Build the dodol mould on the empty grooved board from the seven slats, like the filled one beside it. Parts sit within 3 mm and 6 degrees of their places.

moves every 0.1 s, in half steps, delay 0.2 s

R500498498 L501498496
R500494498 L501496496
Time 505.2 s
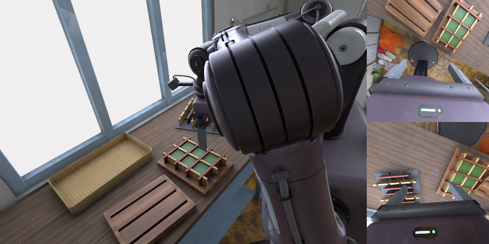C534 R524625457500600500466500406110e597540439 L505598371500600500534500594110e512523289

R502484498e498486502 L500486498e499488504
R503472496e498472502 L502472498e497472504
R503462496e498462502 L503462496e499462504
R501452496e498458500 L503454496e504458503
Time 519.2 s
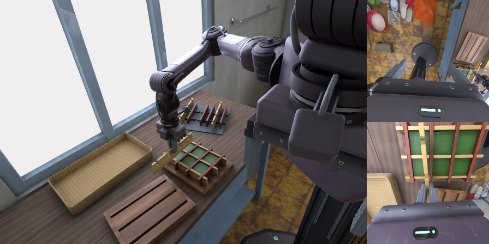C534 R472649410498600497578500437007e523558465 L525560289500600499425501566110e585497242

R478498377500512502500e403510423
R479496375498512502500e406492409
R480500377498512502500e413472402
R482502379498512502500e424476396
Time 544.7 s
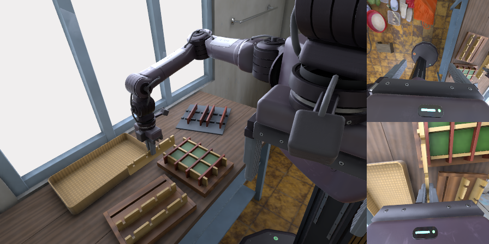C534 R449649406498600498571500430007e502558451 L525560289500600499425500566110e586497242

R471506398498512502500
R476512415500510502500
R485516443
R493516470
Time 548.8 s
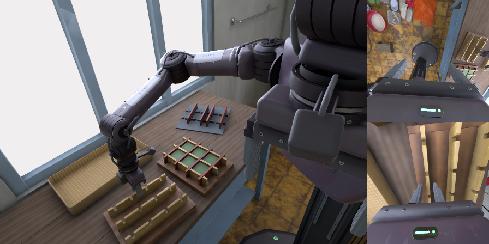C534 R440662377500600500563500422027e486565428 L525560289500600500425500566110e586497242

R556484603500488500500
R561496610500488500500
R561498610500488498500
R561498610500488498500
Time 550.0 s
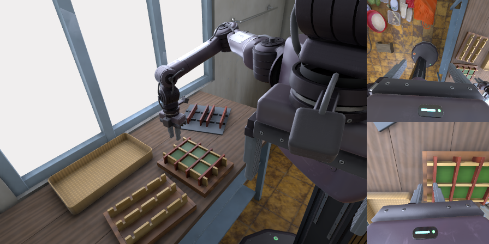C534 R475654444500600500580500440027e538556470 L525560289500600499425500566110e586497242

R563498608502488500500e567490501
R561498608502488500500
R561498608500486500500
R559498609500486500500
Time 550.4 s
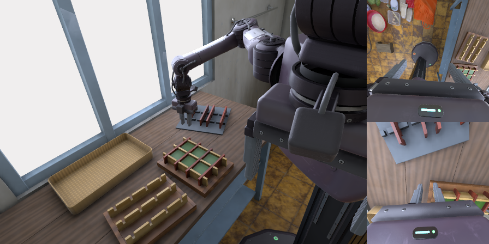C534 R490654472500600500586500449027e558554471 L525560289500600499425500566110e585497242

R559498609502486500500
R561500608502488500500e511494498
R559502605500488500500e500500500
R553508596500488500500
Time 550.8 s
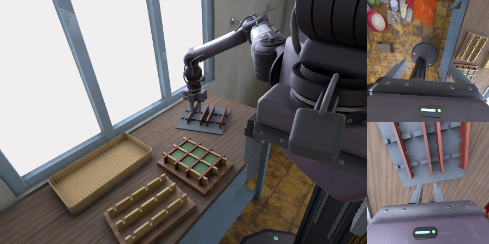C534 R501654493500600500591500458027e563551471 L525560289500600499425500566110e585497242

R545512581502490500500
R530514552
R516514525
R507508509
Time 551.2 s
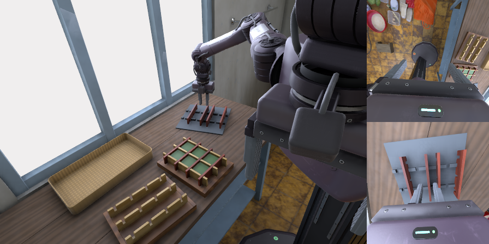C534 R513656515500600500594500465027e561551471 L525560289500600499425500566110e585497242

hold
R502498498
R502498498
hold
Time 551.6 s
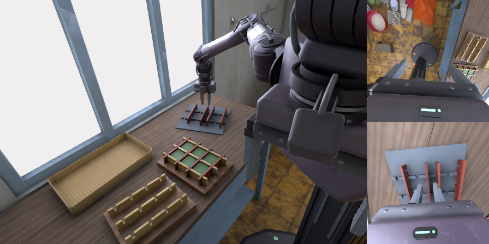C534 R514658519500600500594500466027e559552471 L525560289500600499425500566110e585497242

hold
hold
R500500498
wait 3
R502518498
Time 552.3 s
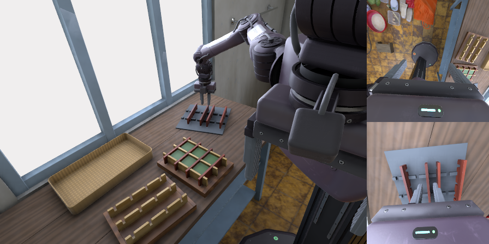C534 R514659519500600500594500466027e559552471 L525560289500600499425500566110e585497242

R503540496
R502548498
R502544500
R502530498
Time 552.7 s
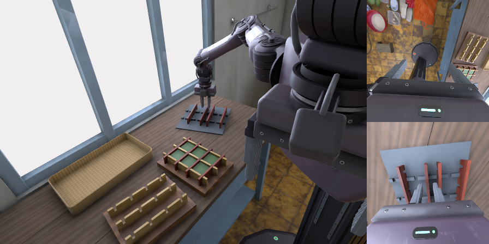C534 R514665518500600500594500466027e557554471 L525560289500600499425500566110e585497242

R502516498
hold
hold
R500498498500500500473
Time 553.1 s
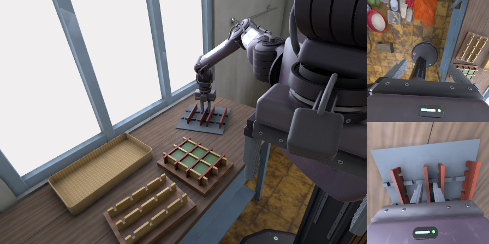C534 R514671519500600500594500466027e553556471 L525560289500600499425500566110e586497242

hold
hold
hold
hold
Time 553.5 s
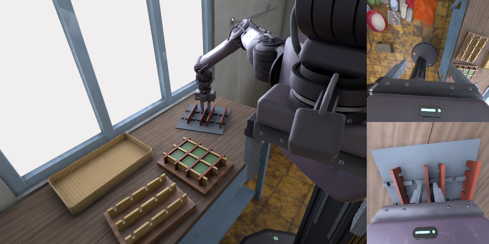C534 R514671519500600500594500466023e553556471 L525560289500600499425500566110e585497242

hold
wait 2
R502478498
R501452496
R498426486e541480499
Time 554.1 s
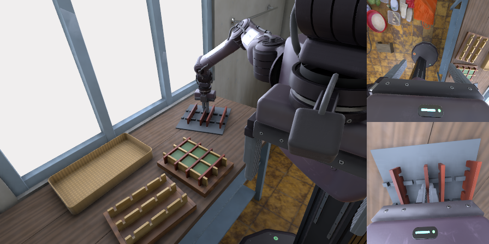C534 R514671519500600500594500466007e553556471 L525560289500600499425500566110e585497242

R489412470500498500500
R470428438500494500500
R453456407498488500500
R443480391498482500500
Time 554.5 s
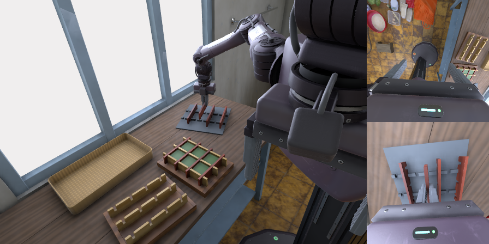C534 R513657515500600501594500466007e561552471 L525560289500600499425501566110e586497242

R442496389500480500500
R442500389500480500500e483508503
R442498387498478502500e469514505
R442498389498478502500e459514505 Le496500497
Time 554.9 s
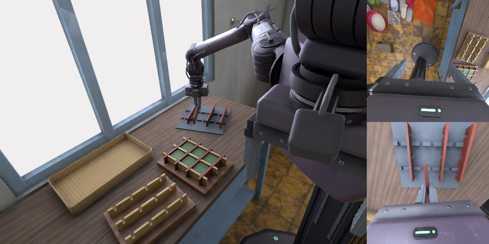C534 R501651493500600501598500478007e563549470 L525560289500600499425501566110e585497243

R442498389500478500500e445512503
R444500387500478500500
R444498389500480500500
R444498389500480500500
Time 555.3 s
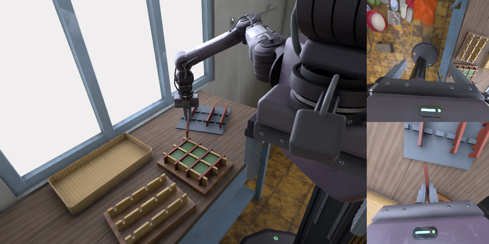C534 R486651465500600501600500497007e551553471 L525560289500600499425501566110e585498243

R444498389500478500500
R442498389498478502500
R444498387498478500500e403516472
R444498389500478500500e397514462
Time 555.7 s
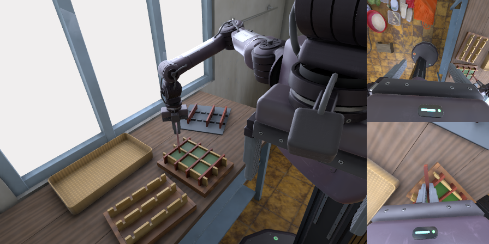C534 R473651441500600501599500513007e533557469 L525560289500600499425501566110e585497243

R442498389500478502500e397516450
R442498389500480502500e402512443
R444498389500480500500e406510433
R444496389500478500500
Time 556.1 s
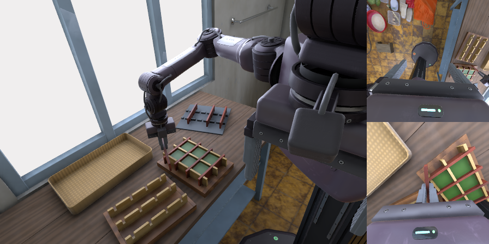C534 R461651419500600500596500528007e516560461 L525560289500600499425500566110e585497242

R444498389500478500500e413502412
R444498387500478502500e419492403
R444498387500478502500e427476394
R444498389500480502500e434474385
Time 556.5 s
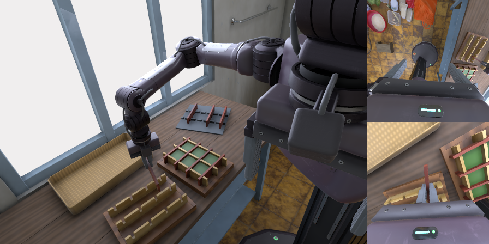C534 R446652391501600500589499545007e492560439 L525560289500600499425501566110e585497242

R443498391500480502500e445486379
R450502400500480502500e462506386
R459506416500484502500e473512396
R473510445500492500500
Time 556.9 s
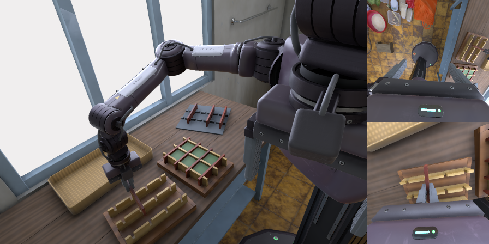C534 R435652369500600500582500557007e482557420 L525560289500600499425500566110e585497242

R485510469
R496508489
hold
hold
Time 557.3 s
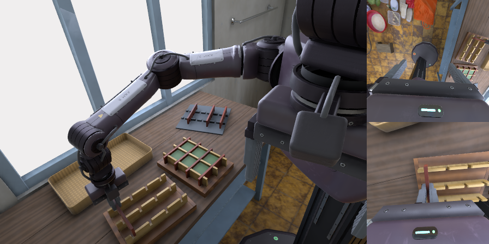C534 R427654356500600501578499563007e478559403 L525560289500600500425500566110e585496242

hold
hold
hold
hold
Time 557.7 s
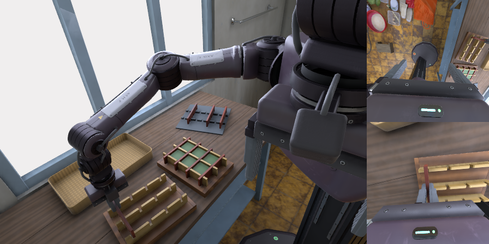C534 R427654356500600501578500563007e478559403 L525560289500600499425500566110e585496242

R504498503
hold
hold
hold
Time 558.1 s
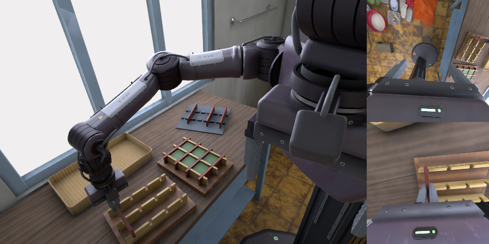C534 R427655356500600501578500563007e478559403 L525560289500600500425500566110e585496242

R502504500
R502512500
R504518501
R502518500
R502522502
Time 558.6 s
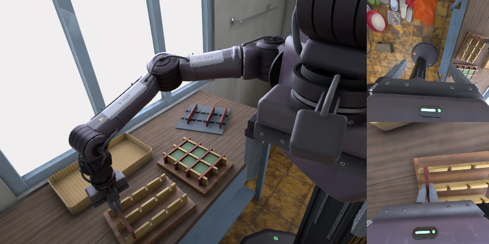C534 R427657356500600501578500563007e478560402 L525560289500600500425500566110e585496242

R504526503
R502528500
R502526500
R504524501
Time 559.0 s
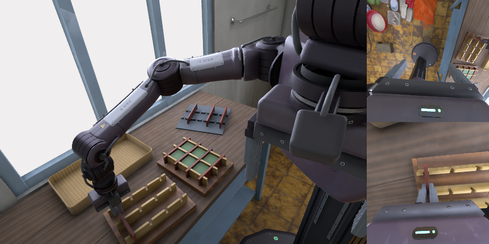C534 R427663356500600501578500563007e479564400 L525560289500600499425500566110e585496242

R502518502
hold
hold
R504502501
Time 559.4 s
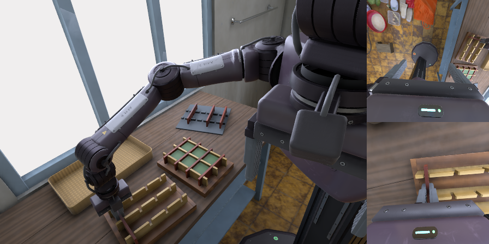C534 R427667356500600500578500563007e479566399 L525560289500600500425500566110e585496242

R504502501500498500500
hold
hold
R504500503500500500520
hold
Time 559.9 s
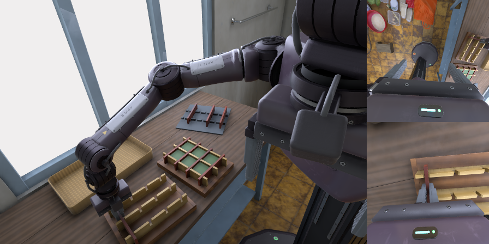C534 R427667356500600500577500563007e479566399 L525560289500600500425500566110e585496242

R502498500
hold
hold
hold
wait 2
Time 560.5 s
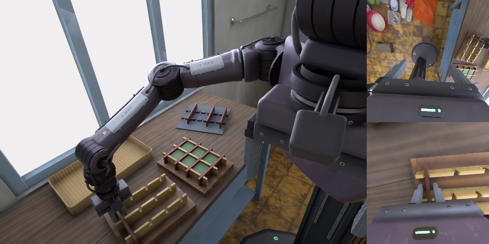C534 R427667355500600500577500563027e479566399 L525560289500600500425500566110e585496242

hold
R504478503
R505458507
R513446529500502500500
R525444555500504500500
R538462586500510500500
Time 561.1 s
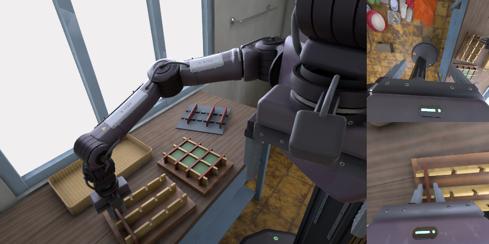C534 R427662356500600500577500563027e479564402 L525560289500600500425500566110e585496242

R547484605500518500500e531484607
R548494614500520500500e539488604
R550498614500520498500
R548498612500520498500
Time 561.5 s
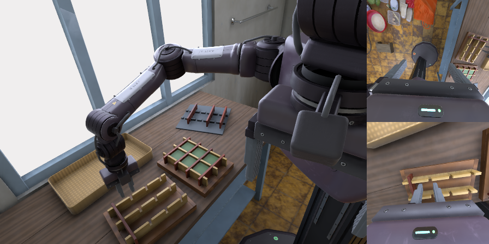C534 R436654377499600500583501555027e486557429 L525560289500600500425500566110e585497242

R548498612500520500500
R548498612500522500500
R550500610500522500500
R548500612500520500500
